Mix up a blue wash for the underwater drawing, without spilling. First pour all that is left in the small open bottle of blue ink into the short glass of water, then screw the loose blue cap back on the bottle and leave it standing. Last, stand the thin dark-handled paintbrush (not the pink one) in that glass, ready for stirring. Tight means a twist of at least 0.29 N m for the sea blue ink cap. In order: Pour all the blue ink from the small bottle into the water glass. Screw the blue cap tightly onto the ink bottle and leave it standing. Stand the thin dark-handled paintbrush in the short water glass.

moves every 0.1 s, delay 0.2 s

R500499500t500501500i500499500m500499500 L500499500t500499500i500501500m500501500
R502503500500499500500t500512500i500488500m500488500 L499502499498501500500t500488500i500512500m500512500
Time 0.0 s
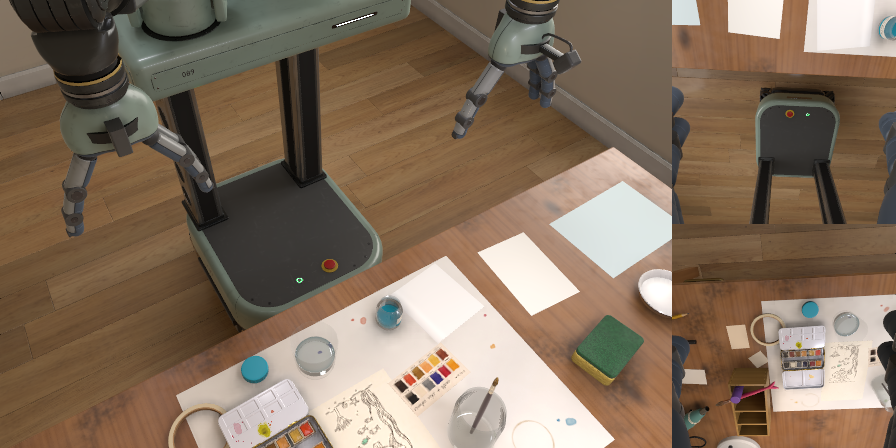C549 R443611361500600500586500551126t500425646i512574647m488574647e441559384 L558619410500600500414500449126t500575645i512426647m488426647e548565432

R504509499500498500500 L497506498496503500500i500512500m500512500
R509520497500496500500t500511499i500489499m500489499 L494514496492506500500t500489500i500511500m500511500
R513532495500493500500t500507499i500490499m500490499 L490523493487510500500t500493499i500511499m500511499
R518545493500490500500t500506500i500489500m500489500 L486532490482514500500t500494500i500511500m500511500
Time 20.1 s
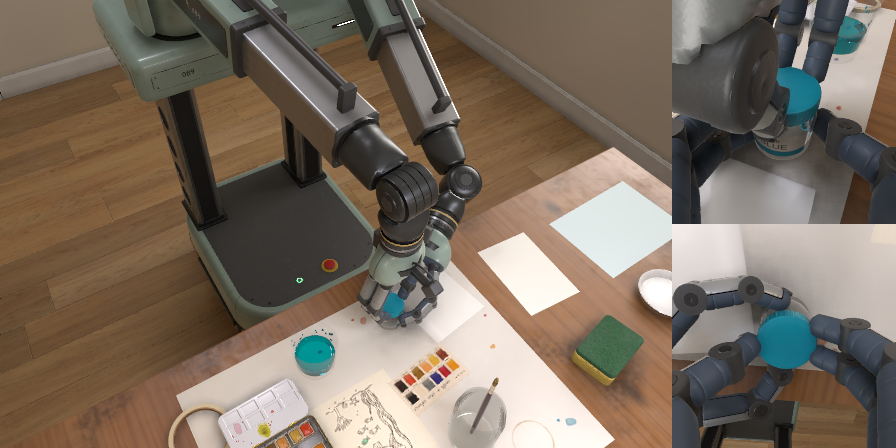C549 R521682372500600500418500443032t500476645i512525646m488525646e506617392 L522689373449536422416500554035t500526645i512474647m488474647e543656441

Li500523492m500523493
hold
R500500500500503500500 L500500500500498500500
hold
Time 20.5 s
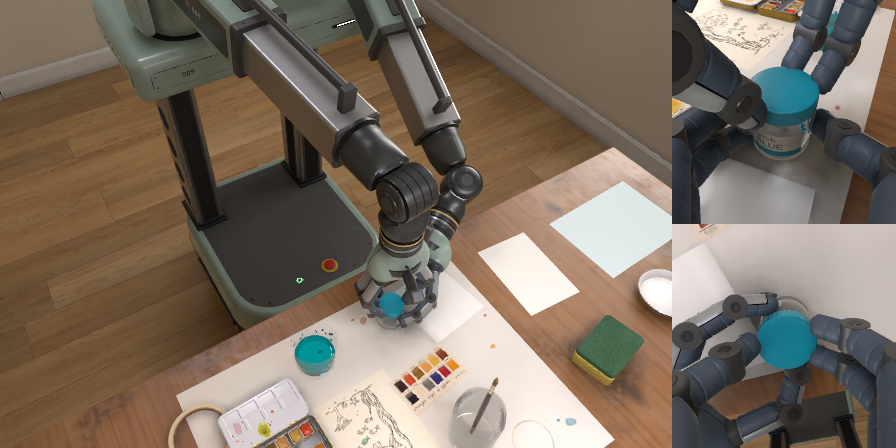C549 R521682372500600500404500471032t500476645i512524646m488525646e506617391 L521689373449536422416500555034t500525644i512473647m488473647e544656441

hold
hold
Rt500512497i500490498m500490498 L500500499500499500500t500488497i500512497m500513497
Rt500499500i500499500m500499500 Lt500501500i500501500m500501500
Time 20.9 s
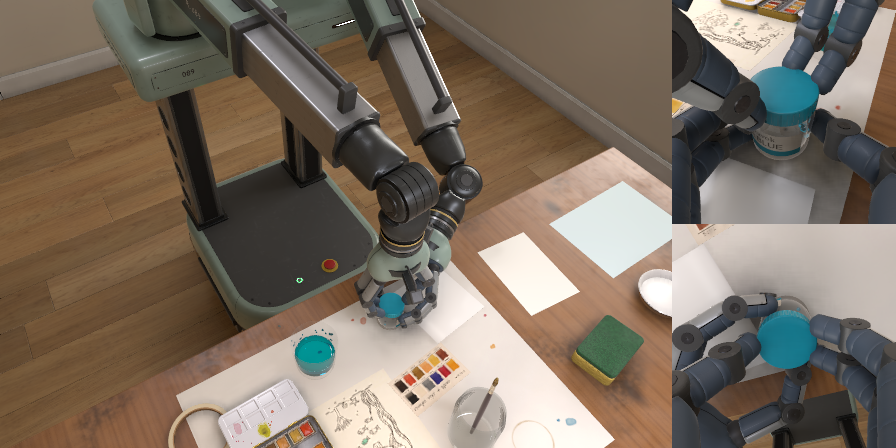C549 R521682372500600500404500473032t500476645i512524646m488525646e506617391 L521689373449536422416500555034t500525644i512473647m488473648e543656441

Rt500498500i500502500m500502500 Lt500502500i500498500m500498500
Rt500496500i500504500m500504500 Lt500504500i500496500m500496500
Rt500491500i500510500m500509500 Lt500510500i500490499m500490499
Rt500490500i500511500m500509500 Lt500511501m500492499
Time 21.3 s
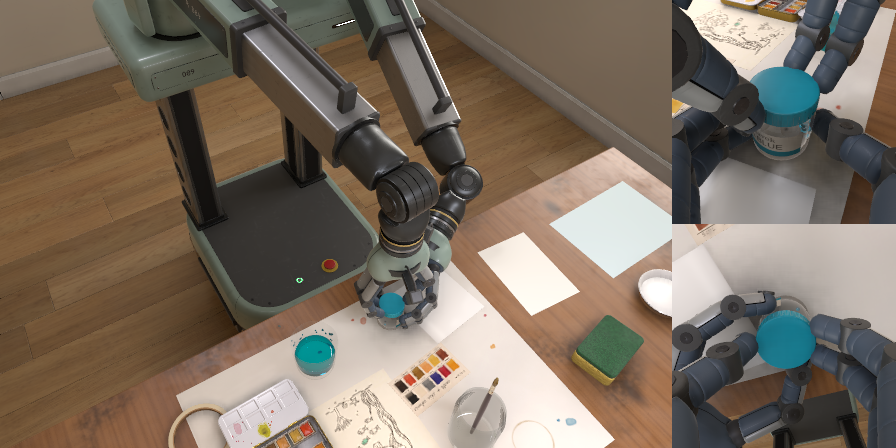C549 R521682372500600500404500473035t500473645i512525646m488526646e506617391 L522689373449536422416500555038t500527645i512472648m488471648e543656441

Rt500493500i500507500m500506500 Lt500508501i500495499m500495499
Ri500502500 Lm500499499
R499496500 L501498503
R499491500 L504496507
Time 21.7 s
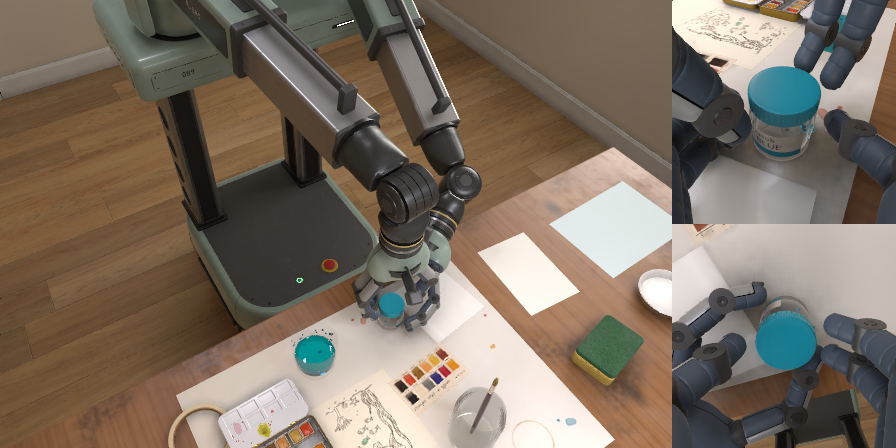C549 R521682372500600500403500474053t500465645i512535646m488534646e506617391 L521690373450536421416500554056t500537645i512463647m488463647e543656441

R499481499 L508491514
R498469497 L513485521t500499500
R496459494 L517478527
R494452491 L520472530
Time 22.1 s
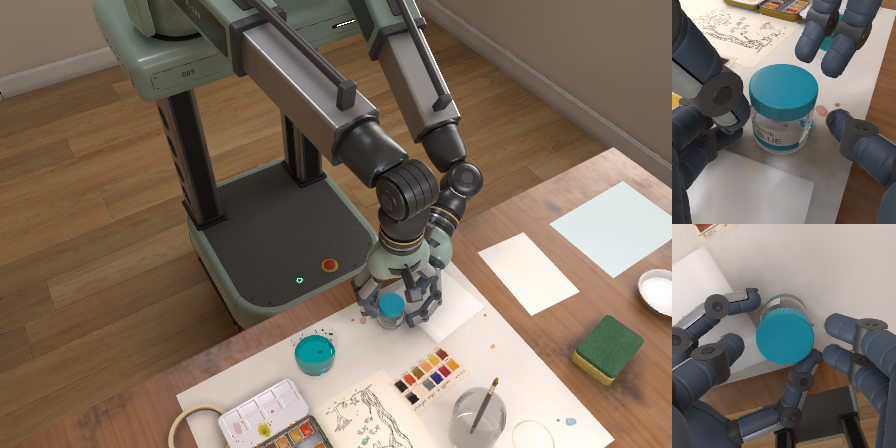C549 R521679371500600500403500474054t500464645i512535646m488534646e506615391 L523689375450536421416500554057t500538645i512464647m488464646e544655443

R493456490 L518471528
R494465492 L513476522
R496477495 L509484514
hold
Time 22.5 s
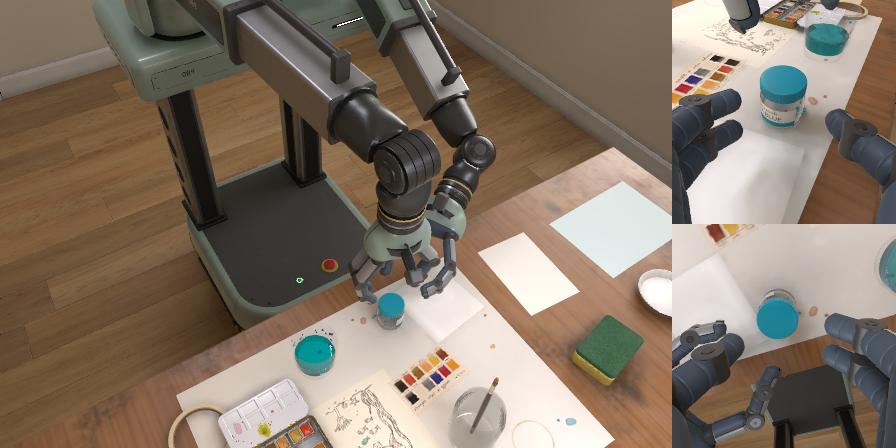C549 R519665369500600500403500474054t500464645i512535646m488534646e504603389 L529681384450536421416500554056t500537646i512464647m488464646e548647452

hold
hold
L500499500
hold
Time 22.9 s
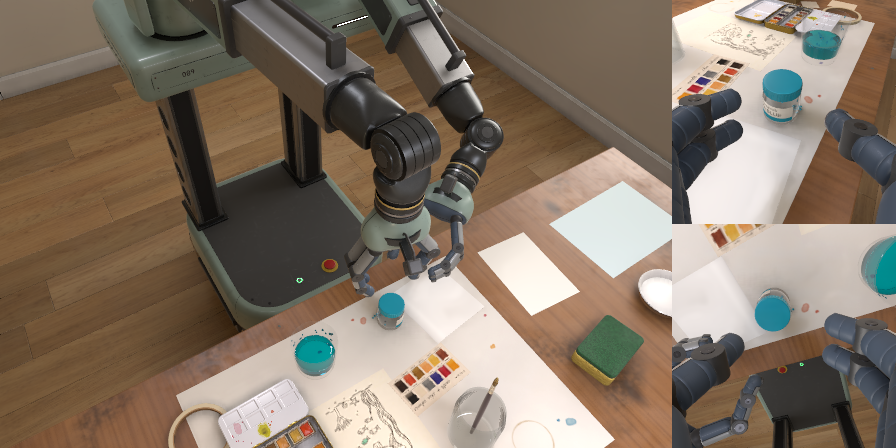C549 R518659368500600500403500474054t500464645i512535646m488534646e503598388 L531677388450536421416500554056t500537646i512464647m488464646e550644455

Ri500500501
Rt500494502i500506502m500506502
Rt500485504i500517503m500517503
R500499500t500470502i500531501m500531501
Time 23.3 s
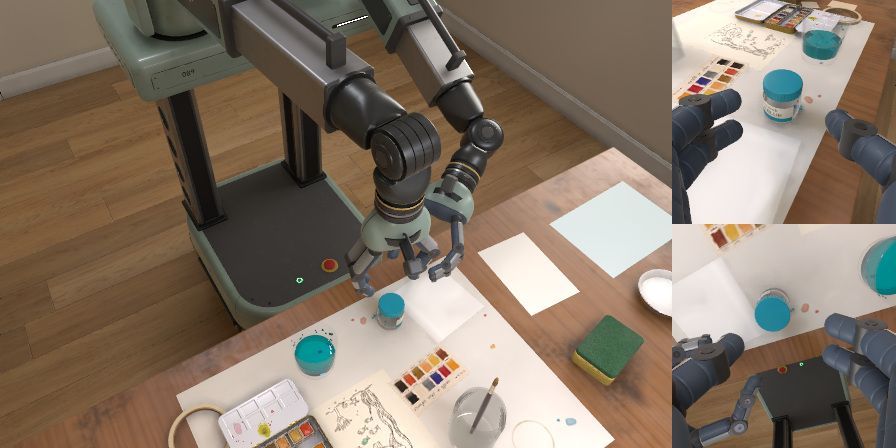C549 R518659368500600500403500474054t500464645i512535646m488534646e503598388 L531677388450536421416500554056t500537646i512464647m488464646e550644455

Rt500467499i500531499m500532499
Rt500476497i500520498m500521498
Ri500512497m500512497
Rt500496498
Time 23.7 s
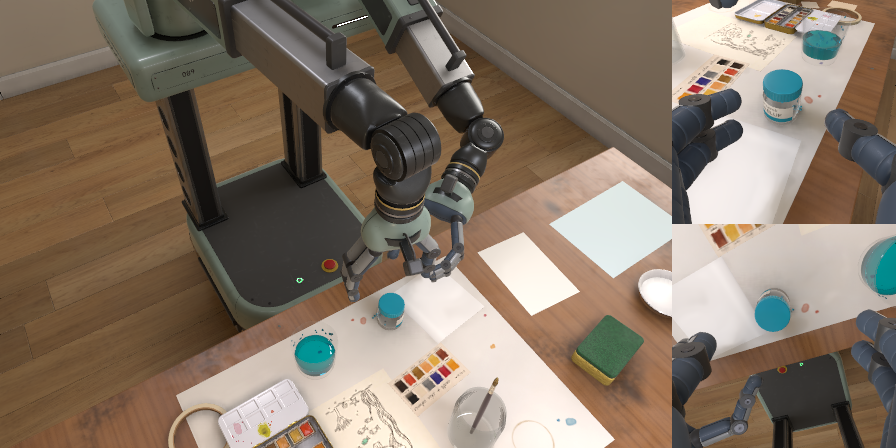C549 R518659368500600500403500474107t500437648i512562649m488562649e504598388 L531677388450536421416500554056t500537646i512464647m488464646e550644455

Rt500498499i500504499m500503499
Lt500501500
Rm500501500 Lt500506502i500495502m500495502
Lt500518504i500483503m500483503
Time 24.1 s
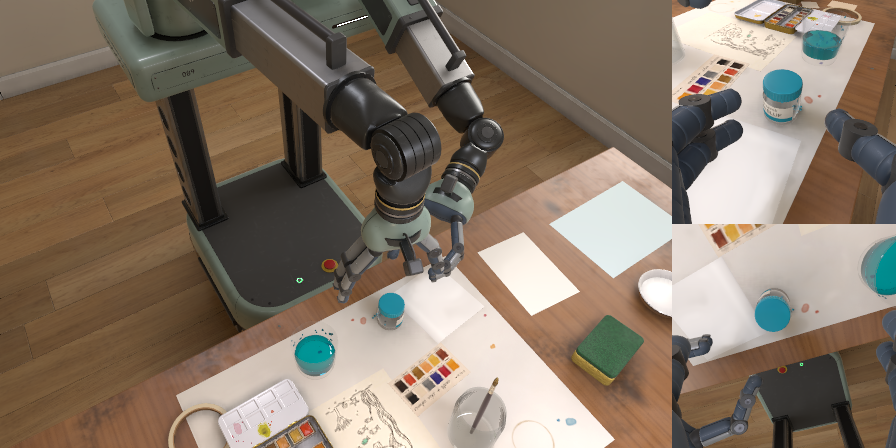C549 R518659367500600500403500474126t500426646i512573646m488573646e504598388 L531677388450536421416500554056t500537646i512464647m488464646e550644455

Lt500528502i500475502m500470502
Lt500531498i500468498m500470499
Lt500520497
Lt500512497m500489497
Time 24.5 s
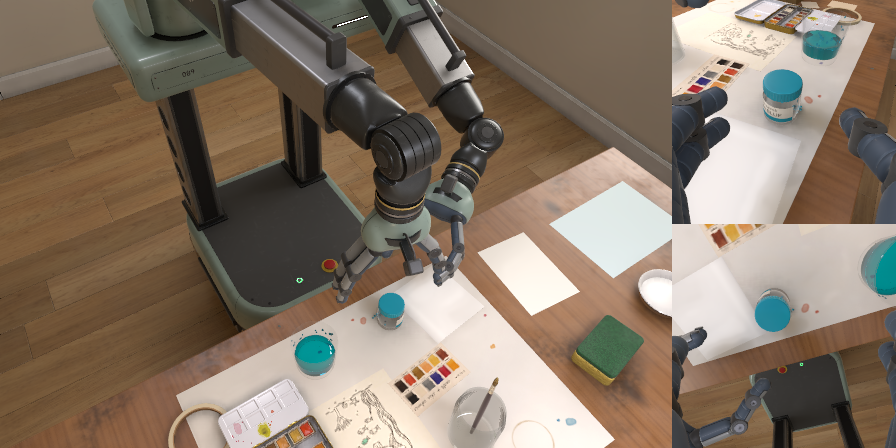C549 R518659367500600500403500474126t500425645i512574646m488574646e504598388 L531677388450536421416500554077t500548649i512454649m488454649e550644455

Lt500506498
hold
Rt500506500i500494500m500493500 Lt500496500i500506500m500505500
R500499498500498497500t500513500i500488500m500487500 L500496500499500501500t500487500i500512500m500511500
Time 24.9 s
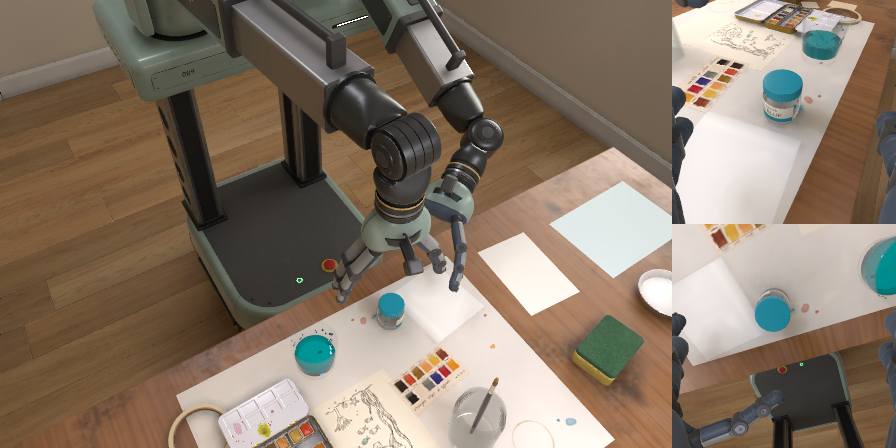C549 R518659367500600500403500474126t500425645i512574646m488574646e504598388 L531677388450536421416500554126t500574646i512427647m488427647e550644455

R501499497501495494500t500512500i500488500m500488500 L500493499i500511500m500511500
R501500494502491489500t500510500i500489500m500489500 L500487499498500501500t500490499i500511499m500510499
R502500491502488484500t500507500i500489500m500488500 L500482498497500502500t500493500i500511500m500510500
R503500488501485478500t500506500i500489500m500488500 L500476498495500503500t500494500i500511500m500511500
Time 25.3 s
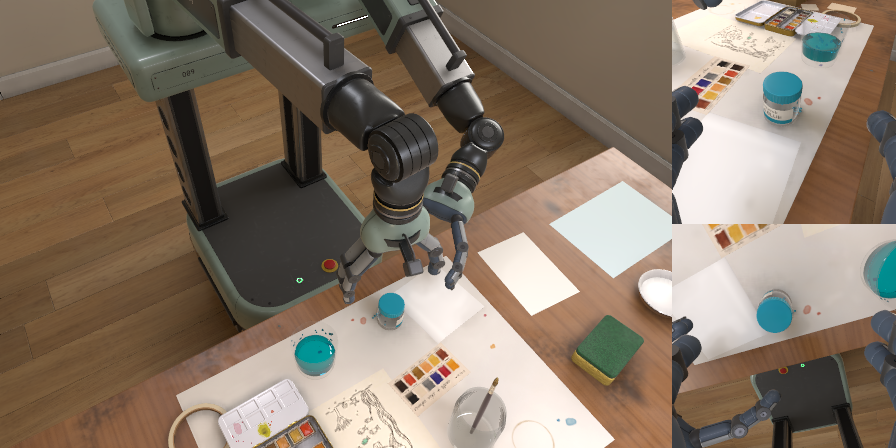C549 R518659367503600500404503472111t500436646i512564647m488563647e502598387 L531676388450535421416500554110t500565646i512437647m488437647e550644455

R504500486499483474500t500505500i500489500m500488500 L501471497494500504500t500494500i500512500m500511500
R504500485496483472500t500506500i500489498m500488496 L501466496494500504500t500494499i500511497m500511499
R505501484494483471500t500507500i500489494m500488492 L501463496493500504500t500493500i500511493m500511495
R505501484492485472500t500508500i500488489m500487485 L501461496493500504500t500492500i500512487m500512490
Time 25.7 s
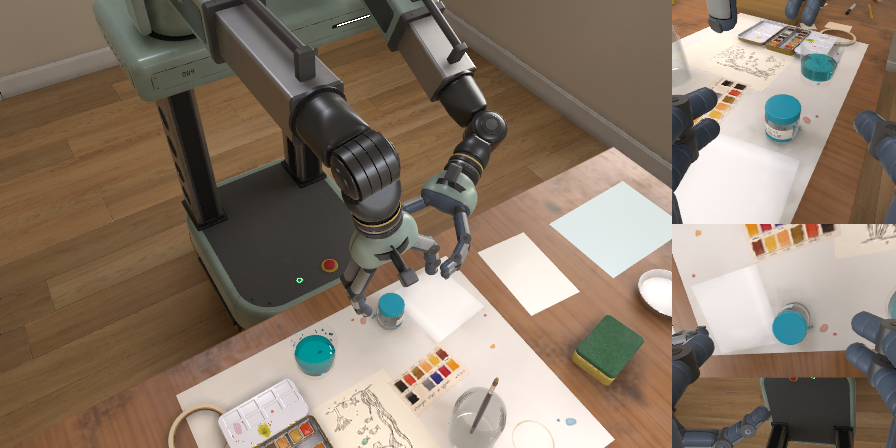C549 R520660364525597504413524457090t500443646i512551647m488550647e492600383 L531669387449530420416500554090t500557646i512450647m488449647e550640455

R505501484490487472500t500509498i500487486m500488487 L501461496492500505500t500491499i500512487m500513485
R505501485488489473500t500509495i500489490m500490492 L502460495492499505500t500491495i500511490m500511488
R505502485486491473500t500509491i500489494m500490497 L502460495492499505500t500491491i500511495m500510493
R505502485485493474500t500510488i500490498m500494499 L501460496492500505500t500490488i500510498m500510497
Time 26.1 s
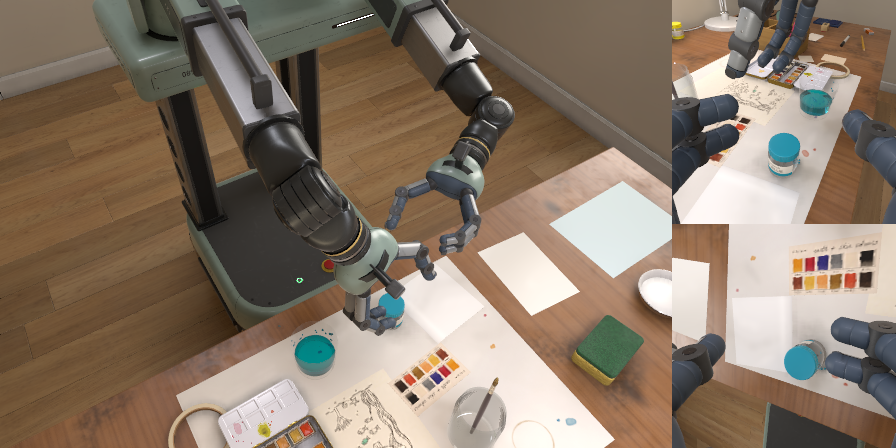C549 R523660358554584504435545439065t500452645i512535637m488533634e479607379 L531656385447521418416500554065t500548645i512466635m488465638e551634456

R505502485484495476500t500512488i500494499m500494499 L501460496493500505500t500488488i500505499m500506499
R505501485482497477500t500510492i500494500m500495500 L501462496493500505500t500490492i500505500m500505500
R506501486481499479500t500508496i500496500m500495500 L501465496493500504500t500492496i500504500m500505500
R506502486481501480500t500506499m500497500 L501471497494500503500t500494499
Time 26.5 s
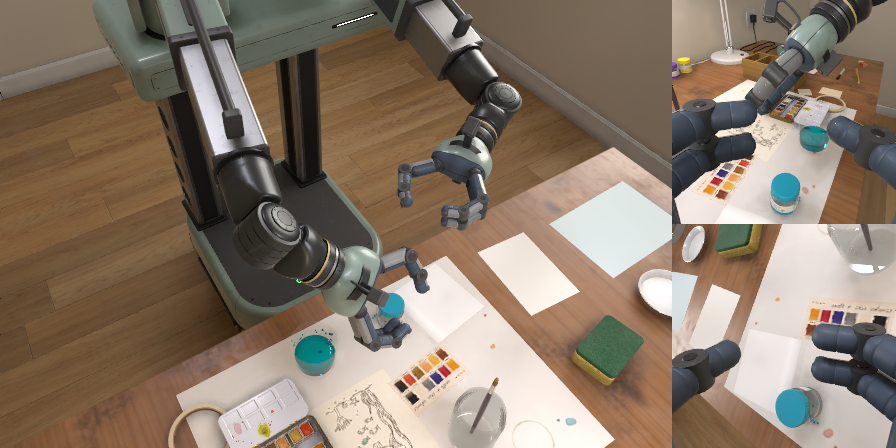C549 R525661353577564498456551426041t500466633i512524631m488524631e469618377 L532642384447511416415500553041t500534633i512477630m488476630e552628455

R507502486481503482500t500505500 L501475497495500503500t500495500
R507502486480505484500t500504500i500499499 L501482498t500496500i500499500m500499500
R507502486480506486500t500506499i500497499m500497499 L500487499497500502500t500494498i500502499m500502499
R508502486480508487500t500501499i500498499m500499499 Lt500499500i500501500m500501500
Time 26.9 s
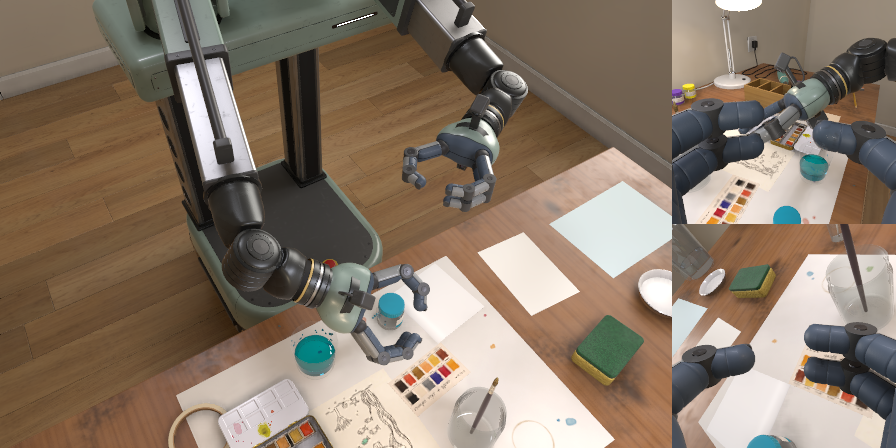C549 R527661347590542486467542415028t500474629i512520631m488520631e465629379 L532631382447503415415500553028t500525629i512480630m488480630e552623454

R508502486481509489500t500504498i500496498m500496498 L500496500t500496499i500505499m500505499
R508501486481510491500t500501500i500499500m500500501 Lt500501501i500499501m500499501
R508501486482511493500t500501501i500502501m500501501 Lt500499501m500499501
R508501486483512495500
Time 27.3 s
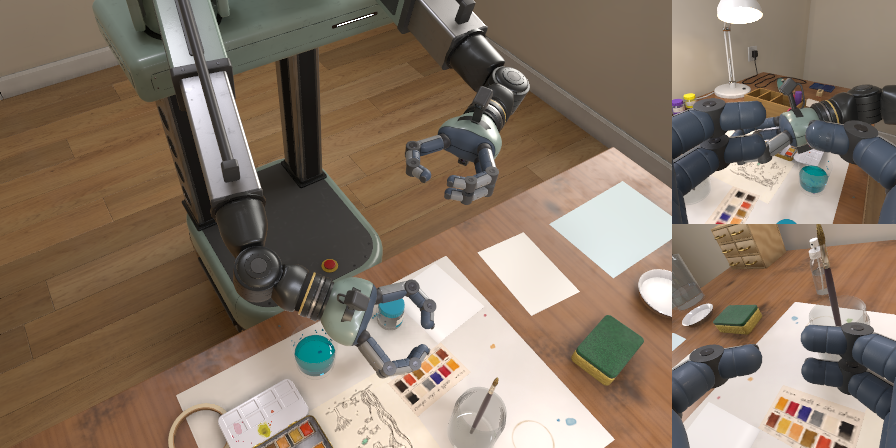C549 R530661343593524473466529410023t500478629i512518630m488518630e466639382 L532628382447500415415500553023t500522629i512481630m488481630e552622454

R508501487484513497500t500500501 Li500499500
R507501488486513499500m500501500
R506501490489511500500
R505500492492508500500
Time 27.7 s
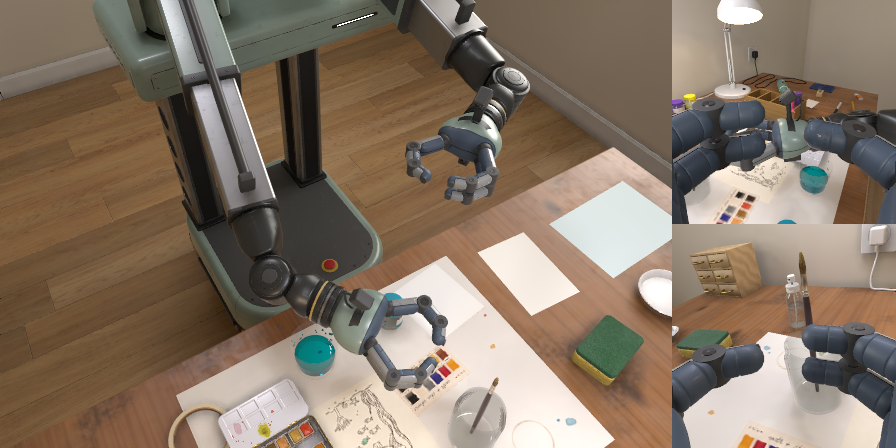C549 R533661337589508456455511411023t500479629i512519631m488519630e470647385 L532628382447500415415500553023t500521630i512481631m488481631e552622454

R503500494495506501500
hold
R501499499498502500500
hold
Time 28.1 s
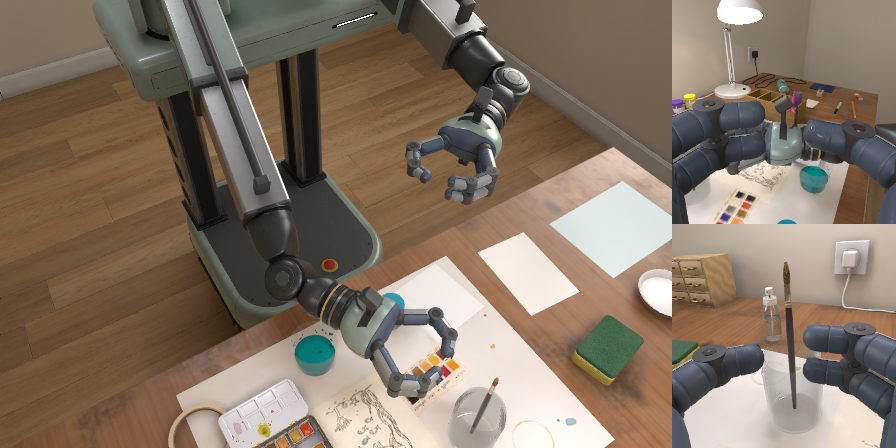C549 R534662333584503445445501416023t500479629i512519631m488519630e474650388 L532628382447500415415500553023t500521630i512481630m488481631e552622454

hold
hold
hold
R503499498
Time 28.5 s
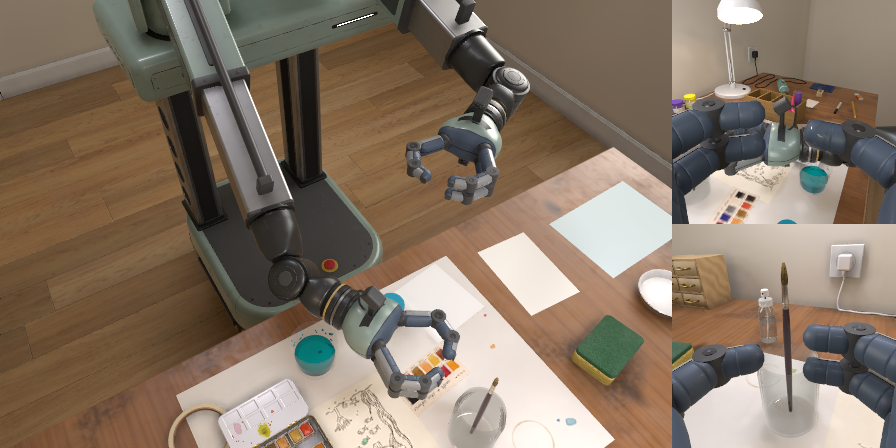C549 R535662333583502444444500417023t500479629i512519631m488519630e475650388 L532628382447500415415500553023t500521630i512481630m488481631e552622454

R506499495
R513499491501500500500
R518500487
R521500485501500499500
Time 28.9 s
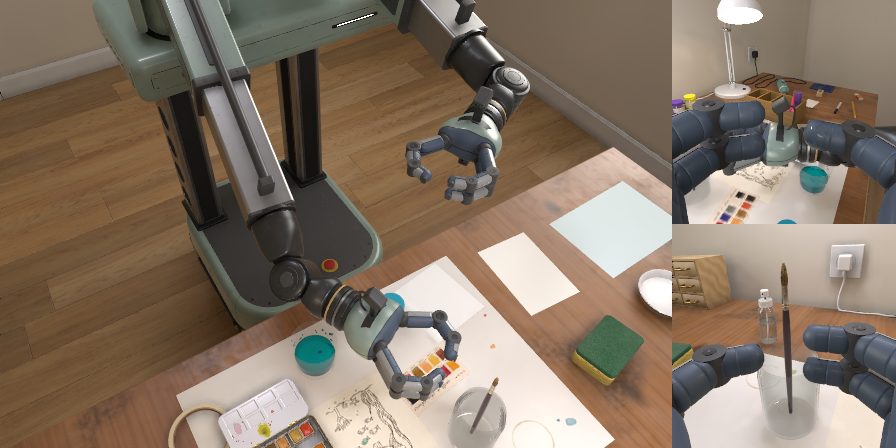C549 R535662332583502444444500417023t500479629i512519631m488519630e475650387 L532628382447500415415500553023t500521630i512481630m488481631e552622454

R522500484
R520499485
R518499487
R513499491
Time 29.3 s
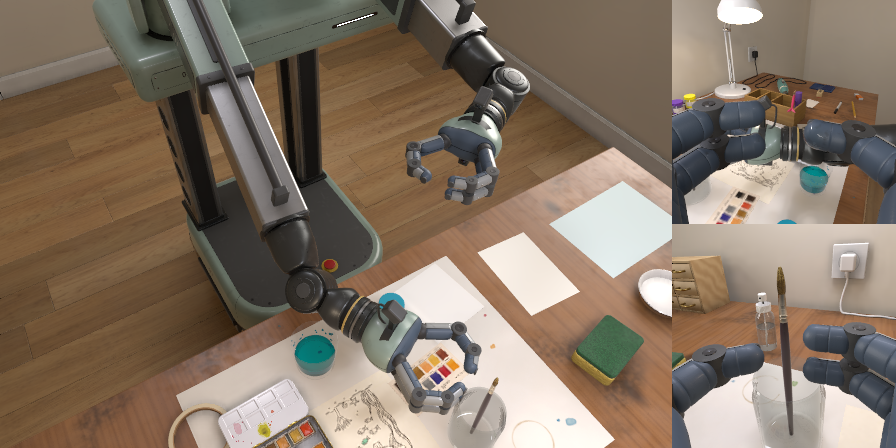C549 R542662327583502444444501417023t500479629i512519631m488519630e481651383 L532628382447500415415500553023t500521630i512481630m488481631e552622454

R509499494
R505499497
hold
hold
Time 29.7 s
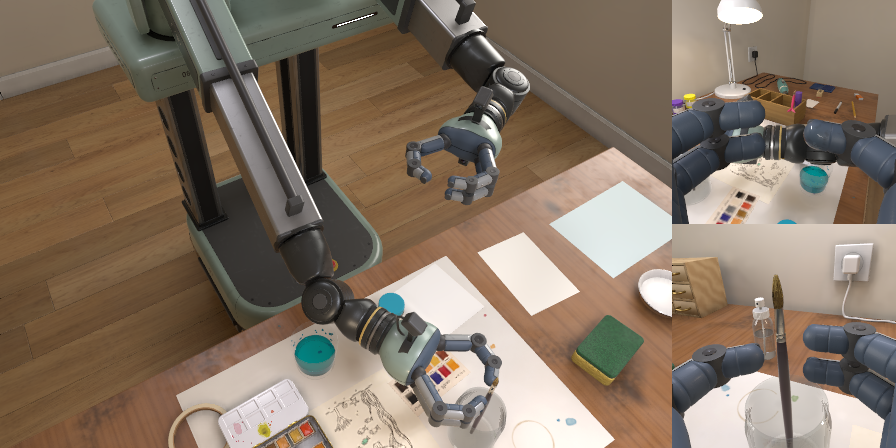C549 R547662324583502444444501417023t500479629i512519631m488519630e486651379 L532628382447500415415500553023t500521630i512481630m488481631e552622454

hold
Rt500506500i500495500m500495500
hold
Ri500495500
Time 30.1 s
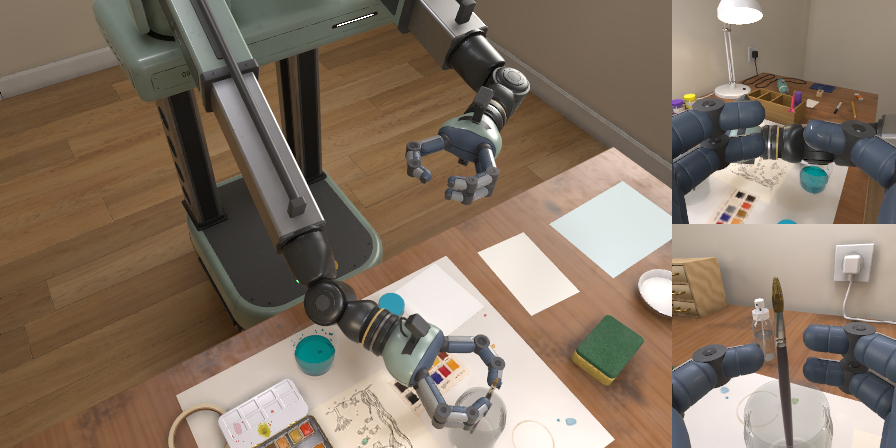C549 R548662323583502444444501417023t500479629i512519631m488519630e486651378 L532628382447500415415500553023t500521630i512481630m488481631e552622454

Rt500503500i500495500m500495500
Rt500502500i500495500m500495500
Rt500503500i500495500m500495500
Rt500503500i500495500m500495500
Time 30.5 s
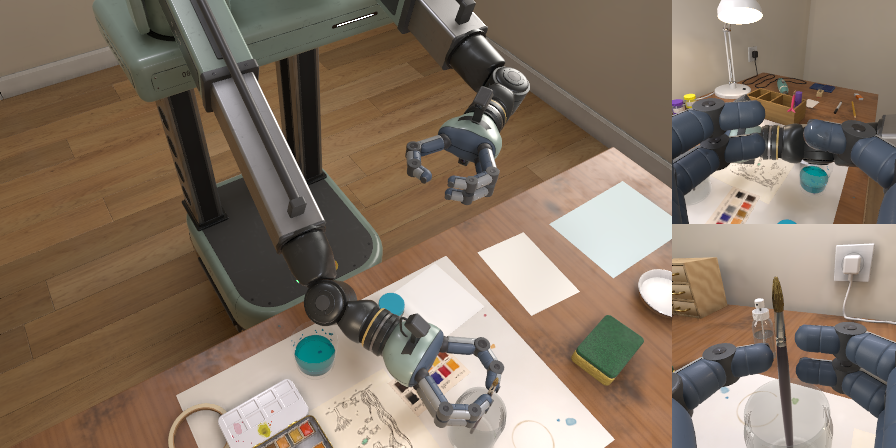C549 R548662323583502444444501417013t500485629i512515631m488515630e486651378 L532628382447500415415500553023t500521630i512481630m488481631e552622454

Rt500504500i500495500m500495500
Rt500501500i500495500m500495500
Rt500500499i500499499m500499499
Rt500502497i500499498m500499498
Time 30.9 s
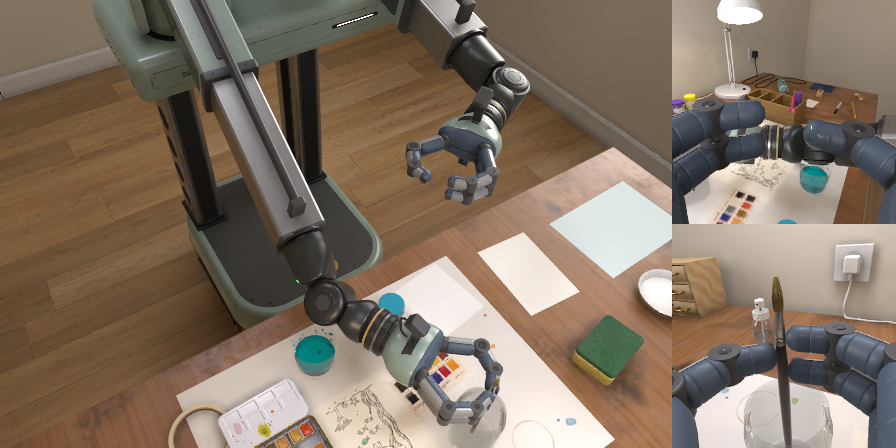C549 R548662323583502444444501417004t500488630i512509631m488509631e486651378 L532628382447500415415500553023t500521630i512481630m488481631e552622454

hold
Rt500504498i500498499m500498499
hold
hold
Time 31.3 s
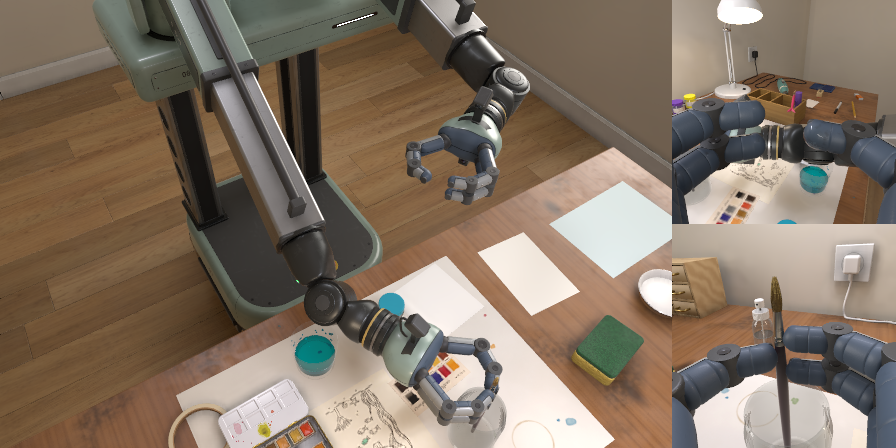C549 R548662323583502444444501417004t500488629i512508630m488508630e486651378 L532628382447500415415500553023t500521630i512481630m488481631e552622454

R500494501t500503499m500497499
R500486501
R500474501
R500463500501500500500
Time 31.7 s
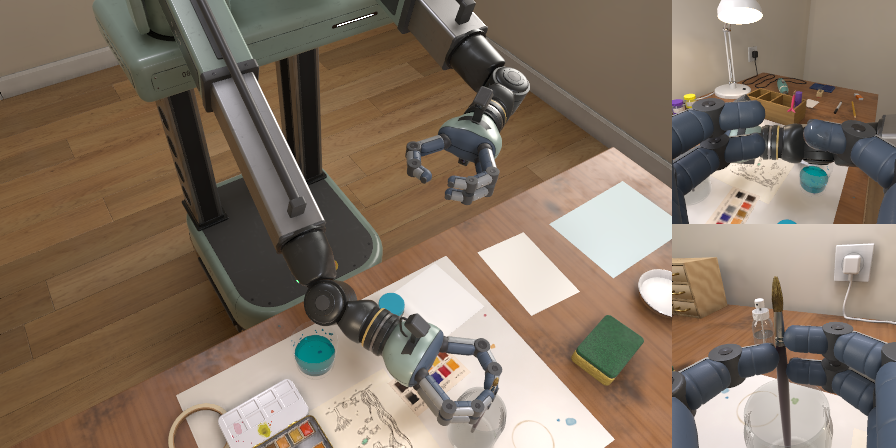C549 R548662323583502444444501417003t500488629i512508631m488508631e486651378 L532628382447500415415500553023t500521630i512481630m488481631e552622454

R499452500502500499500
R498448502504500498500
R495453504509500494500
R492463507516500489500
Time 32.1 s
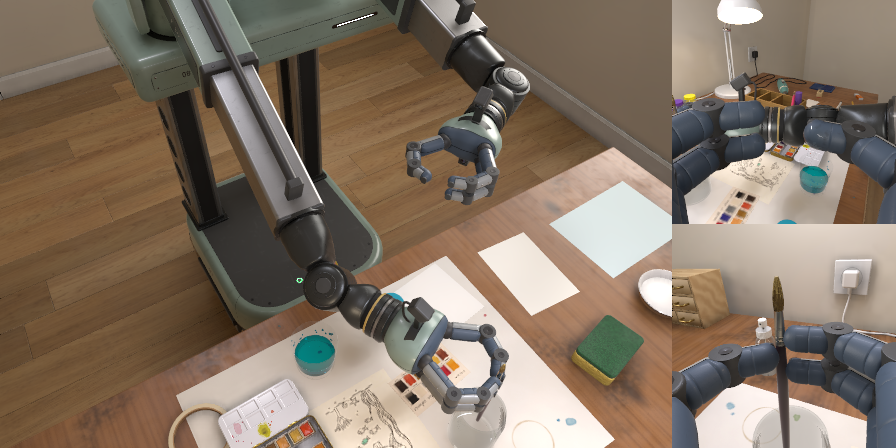C549 R548651323583503444444502417003t500488629i512508631m488508631e486641379 L532628382447500415415500553023t500521630i512481630m488481631e552622454

R488477510525500483500
R485489512532501478500
R482497514537501474500
R481501515540501473500
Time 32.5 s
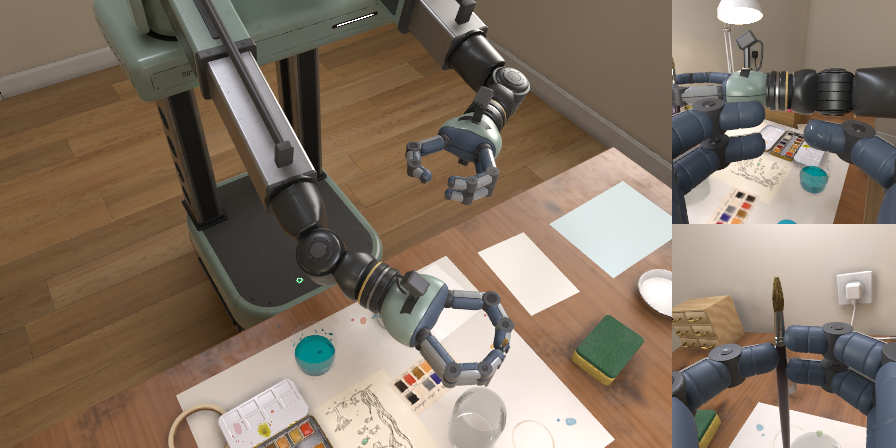C549 R545638325583503444445522419003t500488629i512508631m488508631e484630381 L532628382447500415415500553023t500521630i512481630m488481631e552622454

R480503516541501472500
R480504516541501472500
R481504516541501472500
R481504516542501472500
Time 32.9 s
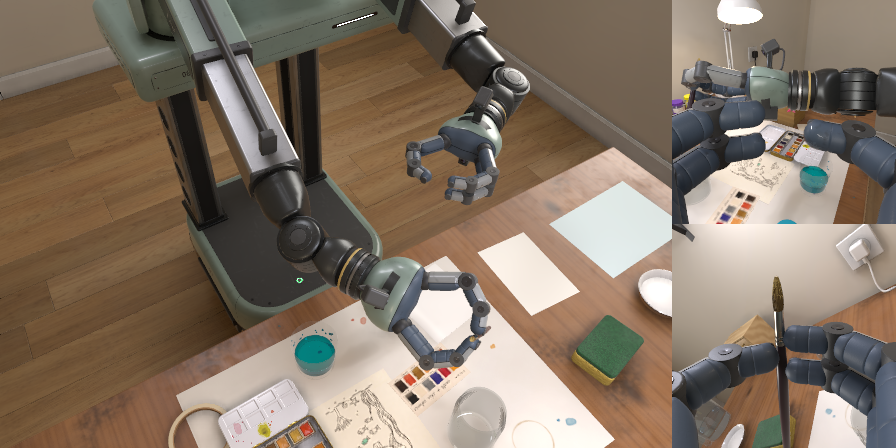C549 R539637330583502444459570441003t500488629i512508631m488508631e478630386 L532628382447500415415500553023t500521630i512481630m488481631e552622454

R481504515542501472500
R480504515542501472500
R481504516542500472500
R481504516541500472500 L500499500
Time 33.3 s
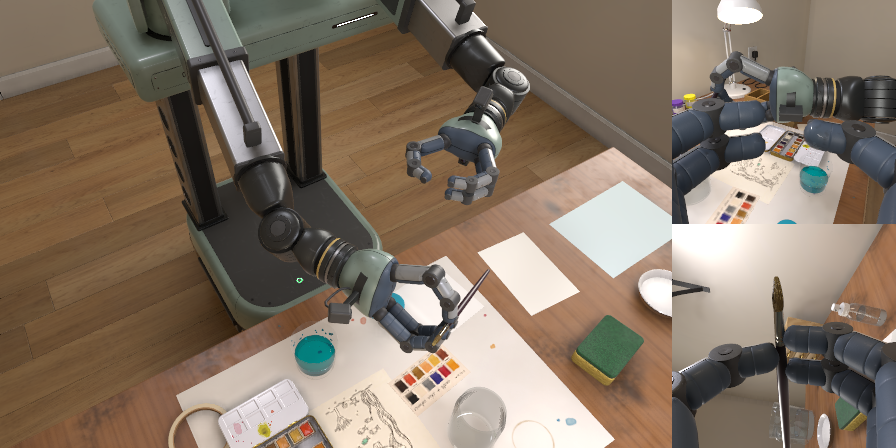C549 R532639336583501444487598484003t500488629i512508631m488508631e472631392 L532628382447500415415500553023t500521630i512481630m488481631e552622454

R481504516541500472500 L498498496
R481503515541501472500 L494497491
R481504515542500472500 L489496483
R481504516542500472500 L484495476
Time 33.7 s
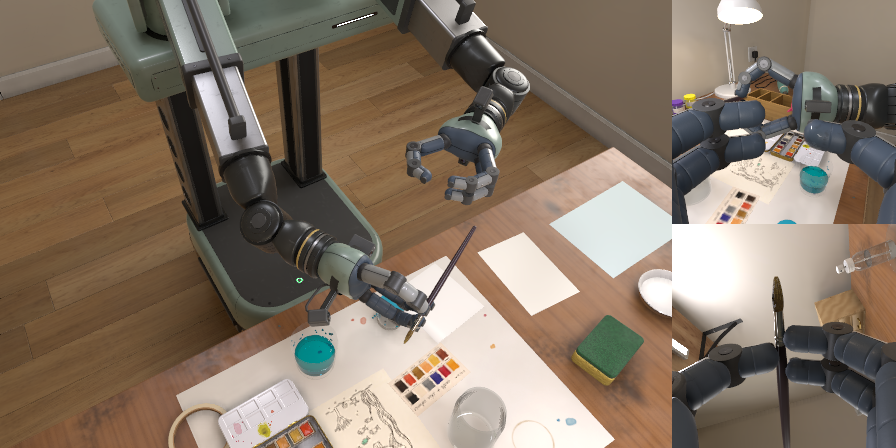C549 R526641341583501444520593531003t500488629i512508631m488508631e466633397 L532628382447500415415500553023t500521630i512481630m488481631e552622454

R481504516542500472500 L480494467
R481503515541500473500 L476493462
R483503514538500475500 L476493462
R485503512533500478500 L479493466
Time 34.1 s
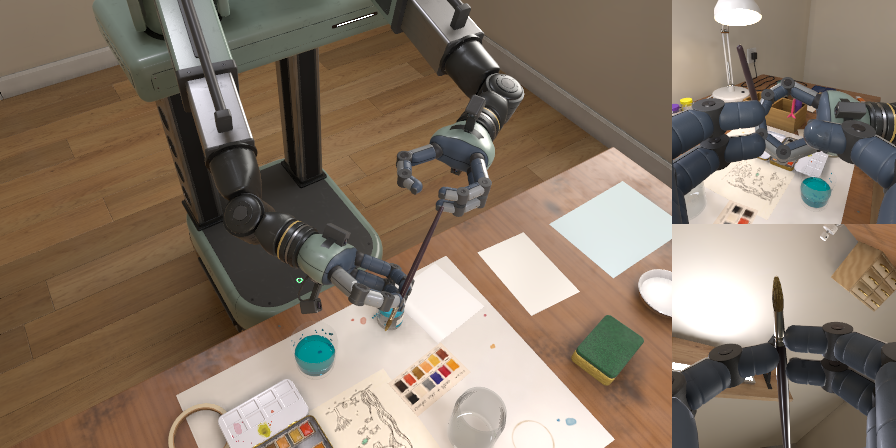C549 R519642346583500444546556569003t500488629i512508631m488508631e460634403 L527627374446500416416500554023t500521630i512481630m488481631e549621447

R488502509525500483500 L484494474
R492501507518500488500 L489496482
R496500504510500493500 L494498491
hold
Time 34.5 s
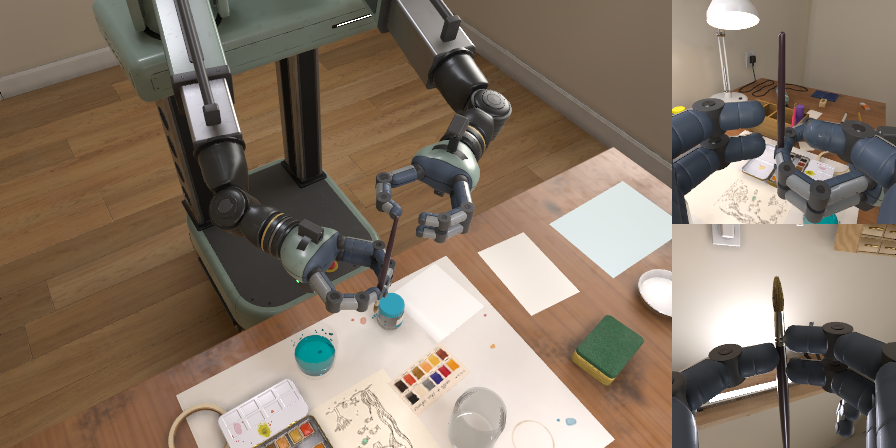C549 R514644350583500444555515582003t500488629i512508631m488508631e456634407 L521625363446500416416500554023t500521630i512481630m488481631e543620436

L499499499
L500499500
hold
hold
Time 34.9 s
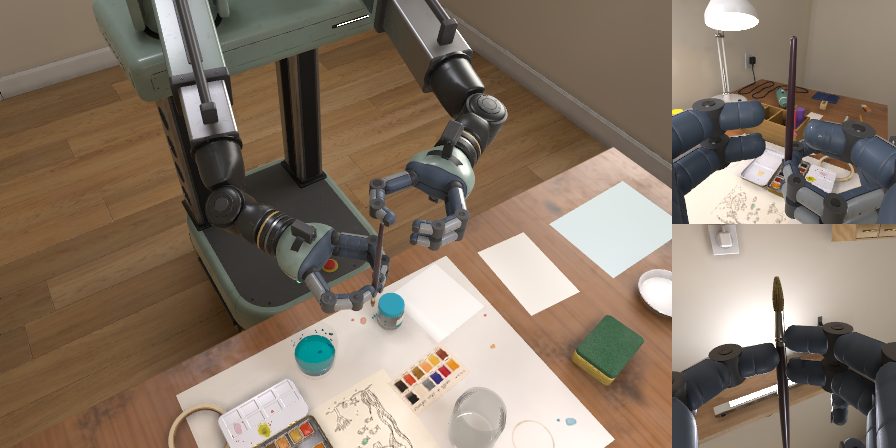C549 R513644352583500444556500583003t500488629i512508631m488508631e455635408 L518624360447500415415500553023t500521630i512481630m488481631e542620434

hold
hold
hold
Rt500502499i500497498m500497498 L501499501
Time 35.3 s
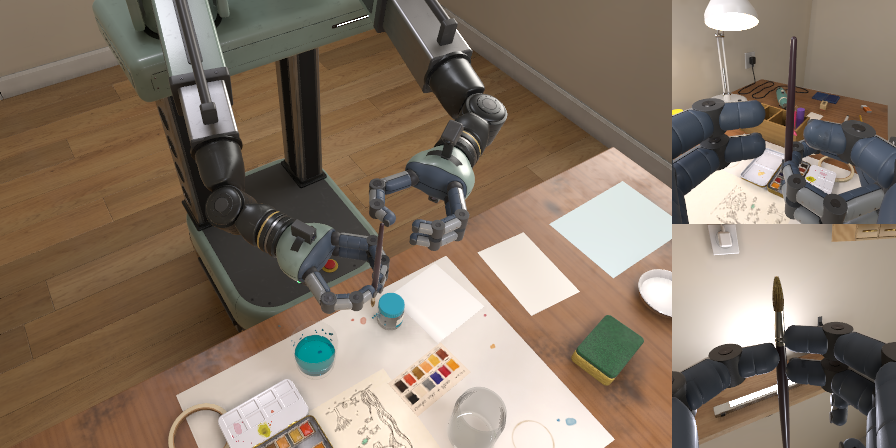C549 R513644352583500444556500583003t500488629i512508631m488508631e455635408 L518624360447500415415500553023t500521630i512481630m488481631e542620434

hold
hold
hold
L499499498
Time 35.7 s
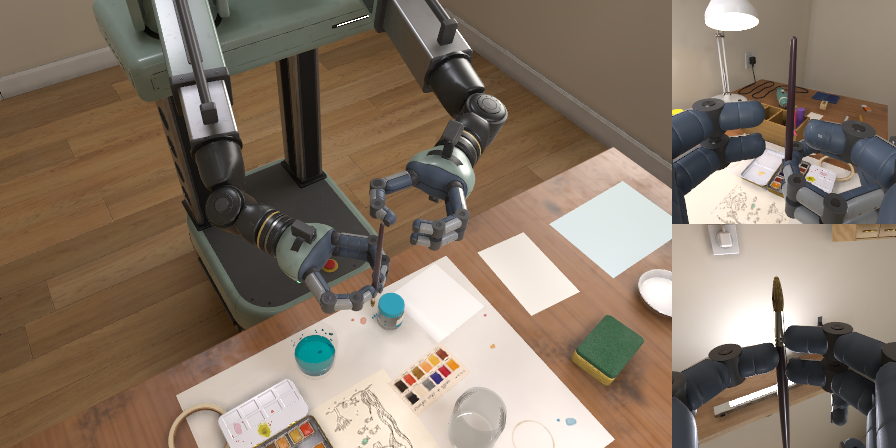C549 R513644352583500444556500583003t500488629i512508630m488508630e455635408 L519624360447500415415500553023t500521630i512481630m488481631e542620434

L497499496
L493499493501500499500
L491498490
L489497487
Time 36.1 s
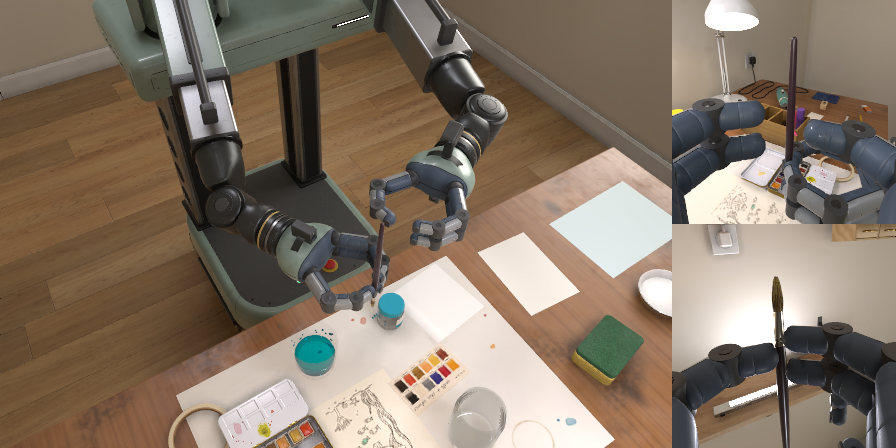C549 R513644352583500444556500583003t500488629i512508630m488508630e455635408 L518624359447500415415500553023t500521630i512481630m488481631e542620434

L488497485501500499500
L487497485501500499500
L488498486
L491498489501500499500
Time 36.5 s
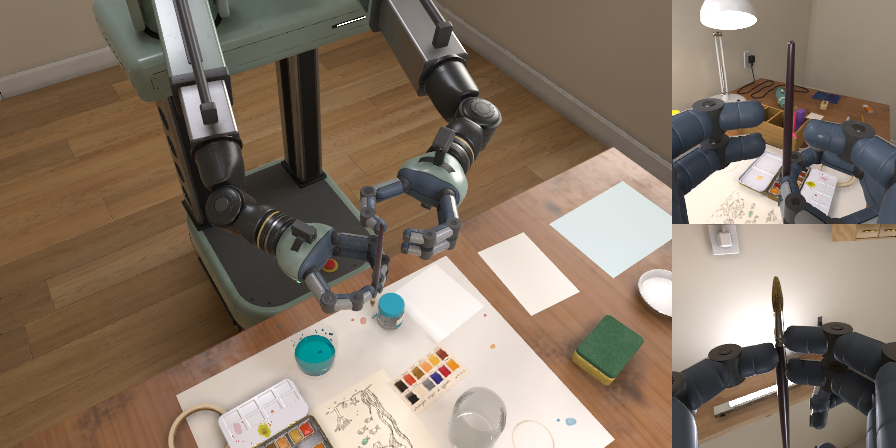C549 R513644352583500444556500583003t500488629i512508630m488508630e455635408 L515624356447501415415500553023t500521630i512481630m488481631e539619430

L493498492
hold
hold
hold
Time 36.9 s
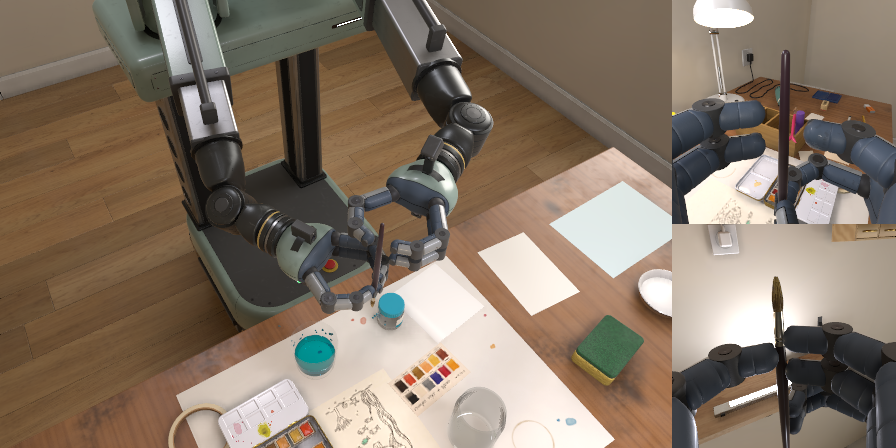C549 R513644352583500444556500583003t500488629i512508630m488508630e455635408 L511623351446503416416501554023t500521630i512481630m488481631e536618426

hold
Lt500495500i500505500m500505500
hold
Lt500495500i500505500m500505500
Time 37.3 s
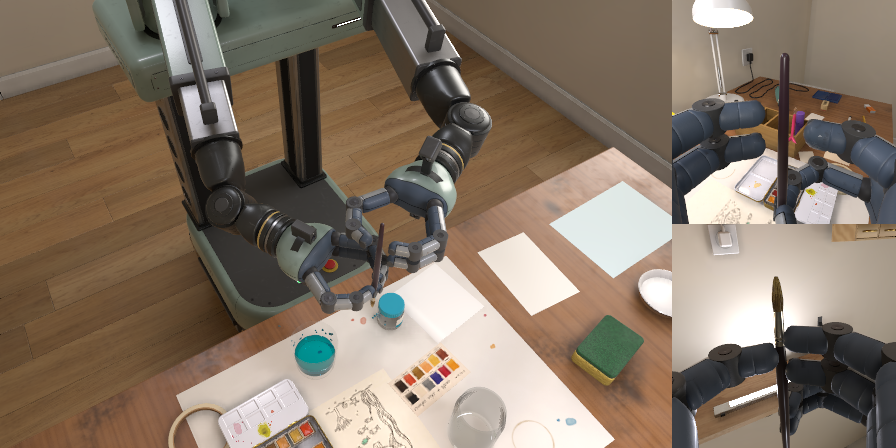C549 R513644352583500444556500583003t500488629i512508630m488508630e455635408 L511623351447503416416501553023t500521630i512481630m488481631e536617426

Lt500496500i500505500m500505500
Li500505500m500505500
Lt500497500i500505500m500505500
Lt500497500i500505500m500505500
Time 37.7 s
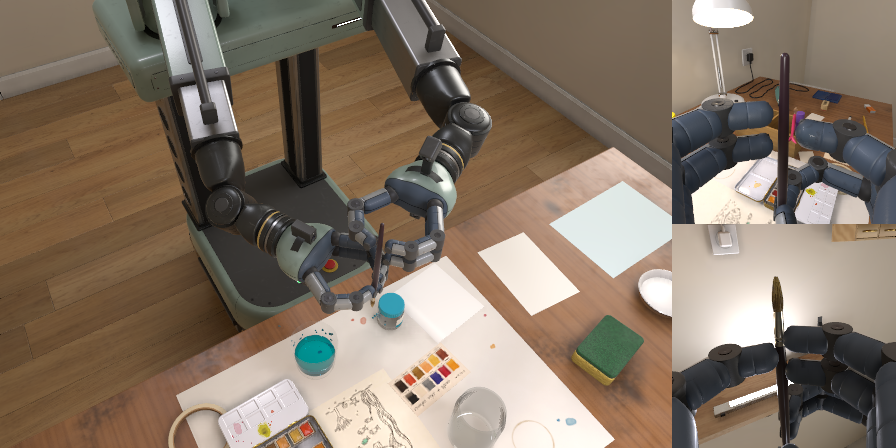C549 R513644352583500444556500583003t500488629i512508630m488508630e455635408 L511623351447503416416501553012t500515630i512486630m488486631e536617426

Lt500496500i500505500m500505500
Lt500496500i500505500m500505500
Lt500500499i500500499m500501499
Lt500498497i500501498m500502497
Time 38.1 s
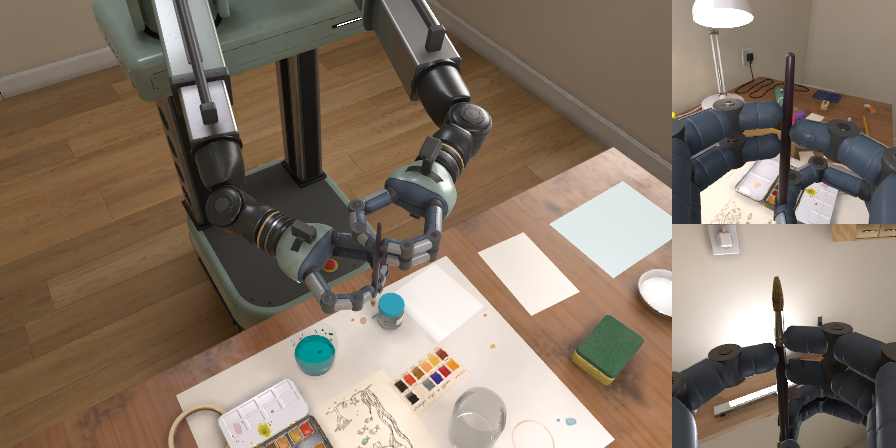C549 R513644352583500444556500583003t500488629i512508630m488508630e455635408 L511623351447503416416501553003t500512630i512492631m488492631e536618426

hold
Lt500496498i500502499m500503498
Lt500497499i500502500m500503500
hold
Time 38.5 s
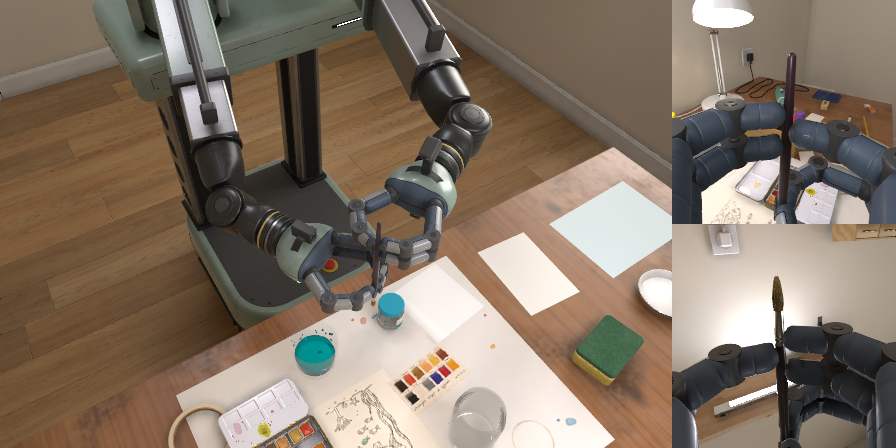C549 R513644352583500444556500583003t500488629i512508630m488508630e455635408 L511623351447503416416501553002t500512629i512492630m488492630e536618426

hold
hold
Ri500498499m500498499
Rt500501500i500499500m500499500
